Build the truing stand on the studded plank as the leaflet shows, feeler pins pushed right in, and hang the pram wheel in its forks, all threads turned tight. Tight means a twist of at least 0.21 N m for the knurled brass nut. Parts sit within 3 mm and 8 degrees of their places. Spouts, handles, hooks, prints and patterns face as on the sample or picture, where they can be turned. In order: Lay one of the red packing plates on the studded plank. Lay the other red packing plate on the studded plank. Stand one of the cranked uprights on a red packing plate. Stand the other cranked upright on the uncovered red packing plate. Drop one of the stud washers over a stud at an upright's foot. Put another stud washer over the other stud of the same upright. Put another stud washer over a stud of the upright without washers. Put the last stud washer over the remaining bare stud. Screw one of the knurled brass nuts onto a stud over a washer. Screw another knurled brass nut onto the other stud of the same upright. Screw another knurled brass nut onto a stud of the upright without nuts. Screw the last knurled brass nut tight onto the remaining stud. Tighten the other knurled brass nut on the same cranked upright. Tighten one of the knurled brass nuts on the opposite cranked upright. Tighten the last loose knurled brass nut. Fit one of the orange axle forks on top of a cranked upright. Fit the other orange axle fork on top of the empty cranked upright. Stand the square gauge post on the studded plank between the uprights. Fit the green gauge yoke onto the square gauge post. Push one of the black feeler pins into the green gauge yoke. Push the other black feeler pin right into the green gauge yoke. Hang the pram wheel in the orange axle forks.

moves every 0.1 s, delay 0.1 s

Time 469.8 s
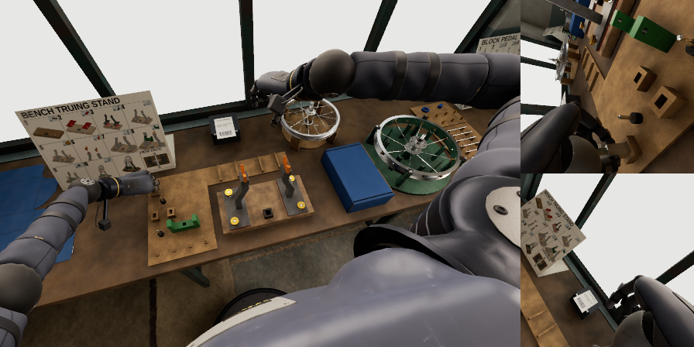C557 R504599360485598516435479573035t515512625i515581625m506543574r490540566l479539560e607553321 L404679352488586549403500475003t516466624i518442626m506456572r490460564l479461558e402599259 E473557

Lm500500497r500500497l500500498
Lm500500497r500500497l500500498
hold
L499496500m500500497r500499497l500499498
L499490500
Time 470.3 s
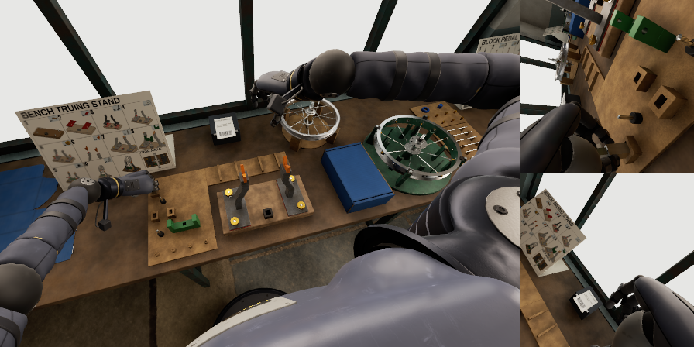C557 R504599360485598516435479573035t515512625i515581625m506543574r490540566l479539560e607553321 L404680352488586549403500475002t515466624i517442626m506456568r490460560l479460554e402599259 E473557

L499486500m500500497r500499498l500499498
L500485500
L502482499
L505476497t504472488m500499498r499499499l500499499e479488487
L514472490e473485480
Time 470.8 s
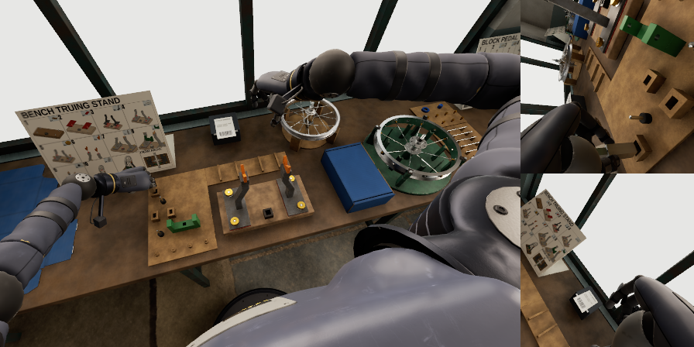C557 R504599360485598516435479573035t515512625i515581625m506543574r490540566l479539560e607553322 L404673352487586549403500475002t515466624i517442626m507456564r490459557l478459552e397597255 E473557

L528472480e471484474
L539476472e474484473
L545482468e479485477
L548487467e483485483
L548489467e488488489
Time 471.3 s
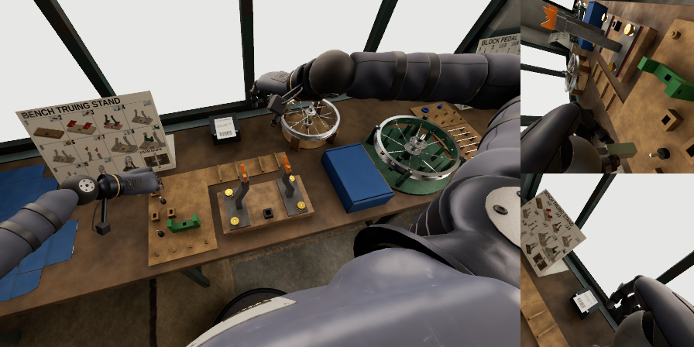C557 R504599360486598516435479573035t515512625i515581625m506543574r490540566l479539560e607553322 L419661341487586549403499475003t515466624i517442626m507455563r490458556l478458551e383588244 E473557

L547490467
L547491467
L547492467
L547492467
L547491469
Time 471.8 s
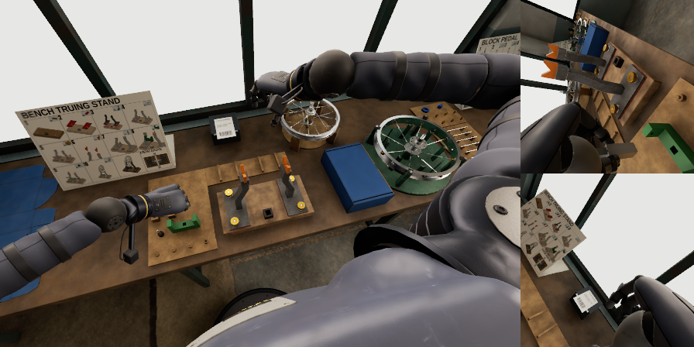C557 R504599360485598516435479573035t515512625i515581625m506543574r490540566l479539560e607553322 L444656323487586549403500475003t515466624i517442626m507455563r490458556l478458551e380587237 E473557

L548491473
L551492480
L554493487
L555494498t505472488r500499499
L555496509
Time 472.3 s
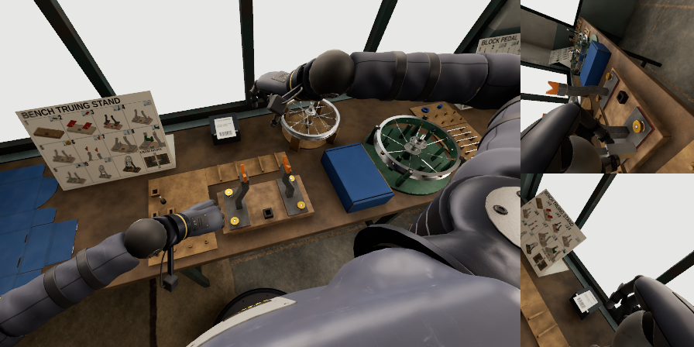C557 R504599360486598516435479573035t515512625i515581625m506543574r490540566l479539560e607553322 L470652311488586549403500475003t515466624i517442626m507455563r490458556l478458551e389602236 E473557

L553498519500501499500
L550500526
L547505529
L545510530500500500500
L536517524
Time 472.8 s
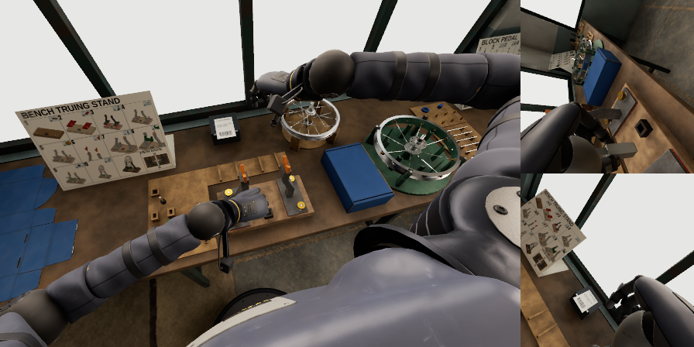C557 R504599360486598516435479573035t515512625i515581625m506543574r490540566l479539560e607553321 L498652321488587549403501476003t516466624i517442626m507455563r490457556l478458551e411611253 E473557

L522525514
L509524505
L501513500
hold
hold
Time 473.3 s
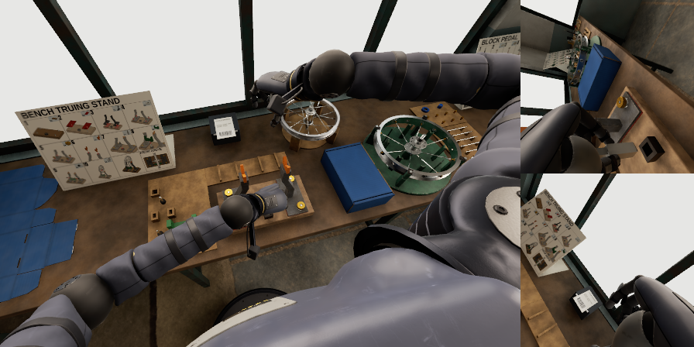C557 R504599360485598516435479573035t515512625i515581625m506543574r490540566l479539560e607553322 L508661328488587548403500476003t516466624i517442626m507455562r490457556l478458551e424614258 E473557

hold
L500501500
L500503500
L500505500501501501500
L500506499
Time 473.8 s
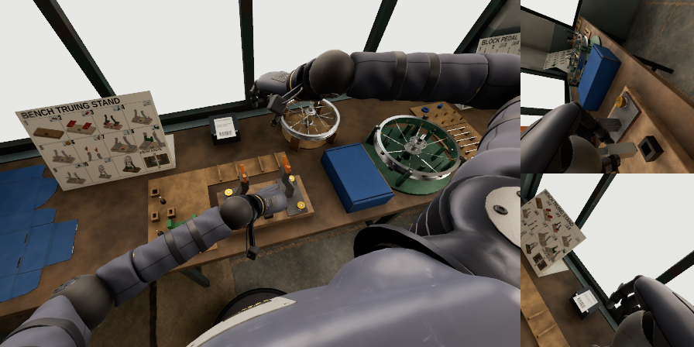C557 R504599360485598516435479573035t515512625i515581625m506543574r490540566l479539560e607553321 L508662328488587548403500476003t516466624i517442626m507455562r490457556l478458551e424614257 E473557

L500506499
L500505500
L499505500500500501500
L500505499
L500506499501501501500
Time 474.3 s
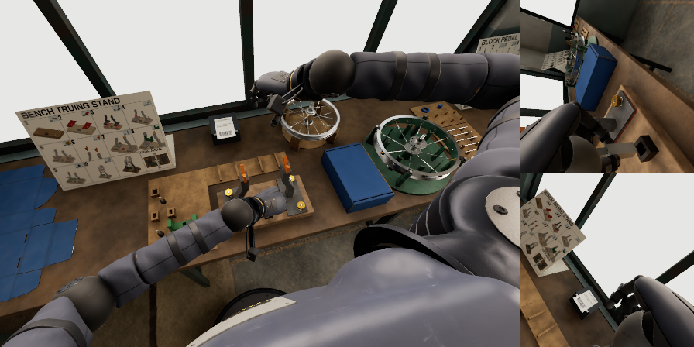C557 R504599360485598516435479573035t515512625i515581625m506543574r490540566l479539560e607553322 L508665328488586549403499477003t516466624i517442626m507455562r490457556l478458551e425614257 E473557

L500505500
L500504500
L500504501
hold
L499501500
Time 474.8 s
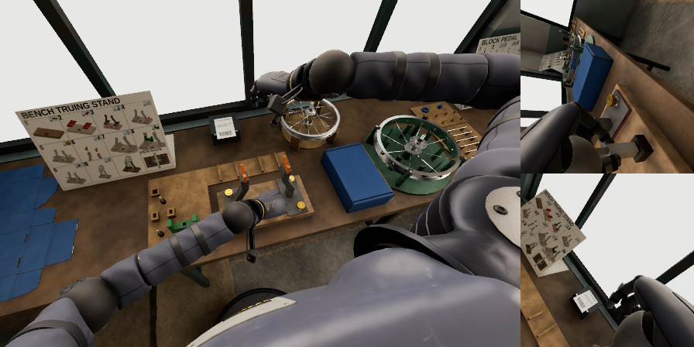C557 R504599360485598516435479573035t515512625i515581625m506543574r490540566l479539560e607553322 L508668328487586550403499478003t517466624i517442626m507455562r490457556l478458551e425615256 E473557

L499500499
hold
L500500498
hold
hold
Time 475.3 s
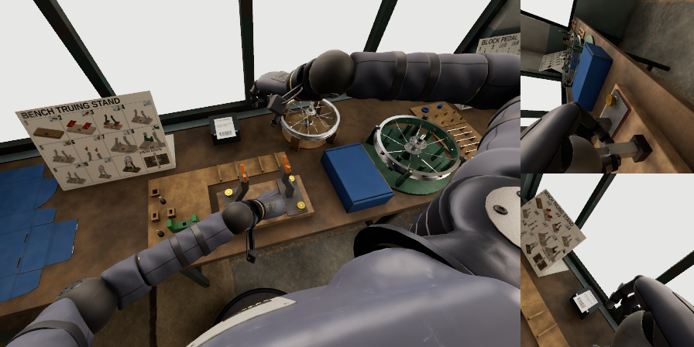C557 R504599360485598516435479573035t515512625i515581625m506543574r490540566l479539560e607553322 L508668328487586550403499478003t517466624i517442626m507455562r490457556l478458551e425615256 E473557

L501500500
hold
L501500501
L500500501
L499500501
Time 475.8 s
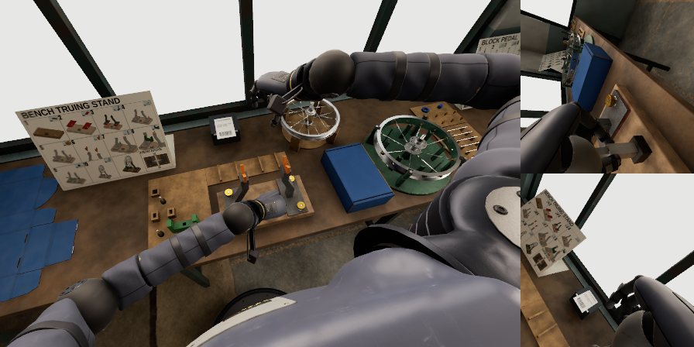C557 R504599360485598516435479573035t515512625i515581625m506543574r490540566l479539560e607553322 L508668328487586550403499477003t517466624i517442626m507455562r490457556l478458551e426615256 E473557

L499501500
L499503500
L499504499
L499505499
L499507499
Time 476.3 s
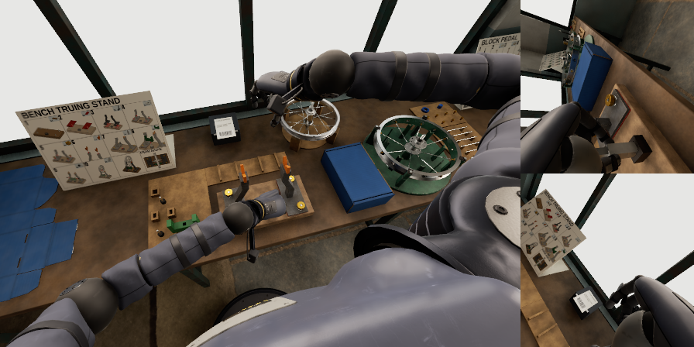C557 R504599360485598516435479573035t515512625i515581625m506543574r490540566l479539560e607553322 L508669328488585550403499478003t516466624i517442626m507455562r490457556l478458551e426615256 E473557

R500500500 L499507499
L499508499
L500499500500500500500
hold
hold
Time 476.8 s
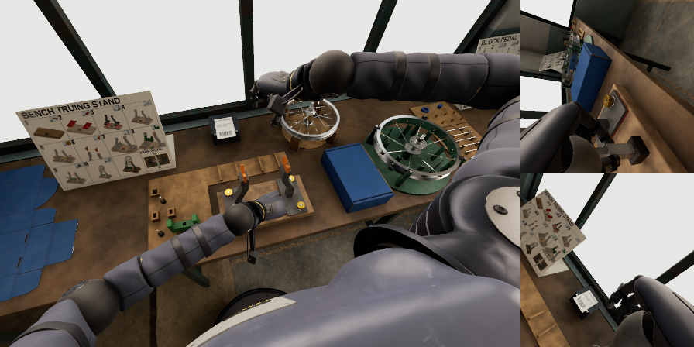C557 R504599360485598516435479573035t515512625i515581625m506543574r490540566l479539560e607553322 L508670328488585551403499478003t516466624i517442626m507455562r490457556l478458551e426616256 E473557

hold
L500499500
hold
L499499500
L498500500499499500500
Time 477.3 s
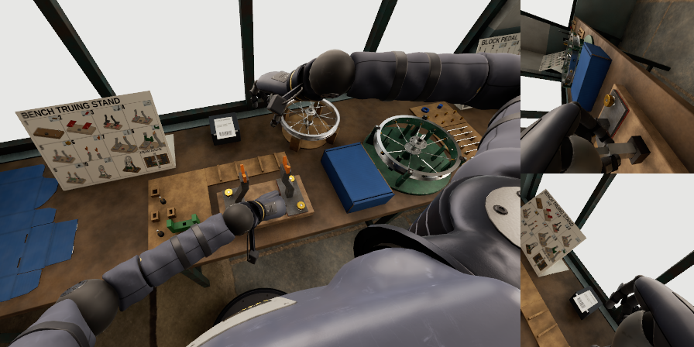C557 R504599360485598516435479573035t515512625i515581625m506543574r490540566l479539560e607553322 L508670328488585551403499478003t516466624i517442626m507455562r490457556l478458551e426616256 E473557

hold
L499502499
L500503499
L500504499
L500505499
